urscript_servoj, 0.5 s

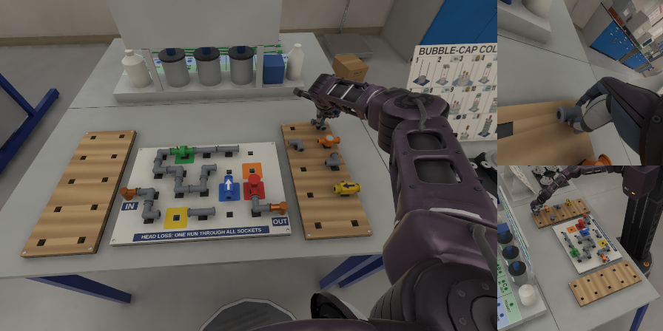R joints 79 46 -104 51 58 -58 83, 607 -451 32, 0 0 -100, 51 -86 0, 14, tips 13 19 105, 13 54 106, 5 37 62, -8 34 55, -18 33 50. Torso joints 640. Base. Head -18 53. Camera 122 -26 555, 58 -19 -80, -31 -95 0
servoj([1.3875, 0.7953, -1.8189, 0.8861, 1.0166, -1.0087, 1.4461])
rq_move(212)
set_thumb([0.013, 0.019, 0.105])
set_index([0.013, 0.054, 0.106])
set_middle([0.005, 0.037, 0.062])
set_ring([-0.008, 0.034, 0.055])
set_little([-0.018, 0.033, 0.050])
set_torso([0.640])
set_base([0.000, 0.000, 0.0000])
set_head([-0.3204, 0.9175])

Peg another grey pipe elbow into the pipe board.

servoj([1.4535, 0.8247, -1.8480, 0.9508, 1.0332, -1.0529, 1.4482])
rq_move(255)
set_thumb([0.013, 0.022, 0.104])
set_index([0.013, 0.050, 0.104])
set_middle([0.005, 0.037, 0.060])
set_ring([-0.008, 0.034, 0.053])
set_little([-0.018, 0.033, 0.048])
set_torso([0.644])
set_base([0.000, 0.000, -0.0001])
